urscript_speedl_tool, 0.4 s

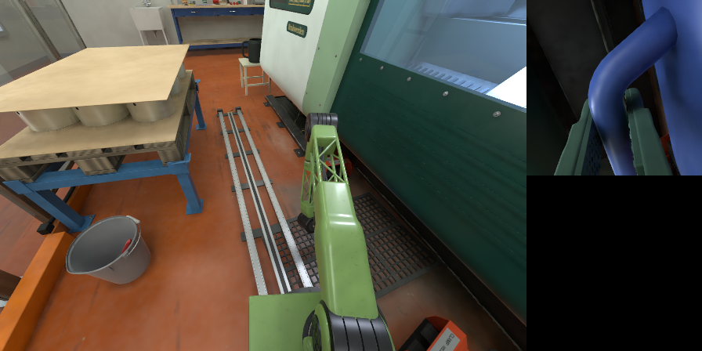R 457 884 589, 95 21 25, -21 98 -2, 21. Base. Head -3 44. Camera 1089, 0 69 72, 100 0 0

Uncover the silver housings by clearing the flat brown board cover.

speedl(in_tool([0.000, 0.002, 0.001, 0.00, 0.00, 0.00]), a=5)
rq_move(136)
set_base([0.000, 0.000, 0.000])
set_head([0.00, 0.00])
